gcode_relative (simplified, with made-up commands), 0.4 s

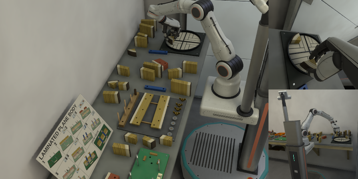R 501 -415 957, -1 1 -100, -70 -71 0, 32, tips 21 39 176, 34 93 178, 9 94 177, -14 60 80, -31 59 73. Base. Camera 52 1382 2164, 30 -67 -68, -94 -32 -9

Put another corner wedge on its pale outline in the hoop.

G91 G1 X3.5 Y-9.3 Z-7.4 A0.0 B0.0 C-1.0 S17.6
